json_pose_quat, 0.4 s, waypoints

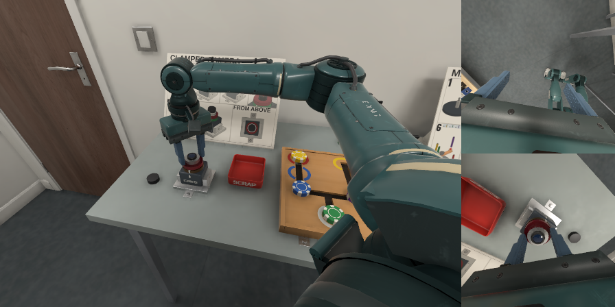R 496 -226 943, 0 0 -100, 2 100 0, 47. L 356 374 1072, 0 0 -100, 0 -100 0, 110. Base. Head -37 38. Camera 98 -52 1282, 62 -48 -62, -61 -79 0
{"right": {"position": [0.496, -0.226, 0.943], "rotation": [0.001, -0.009, -1.000, 0.000], "gripper": 0.047}, "left": {"position": [0.356, 0.374, 1.072], "rotation": [0.000, 1.000, 0.001, 0.000], "gripper": 0.110}, "base": [0.000, 0.000, 0.000], "head": [-0.654, 0.666]}

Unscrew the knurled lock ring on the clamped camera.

{"right": {"position": [0.496, -0.227, 0.942], "rotation": [0.001, -0.410, -0.912, 0.000]}, "head": [-0.651, 0.666]}
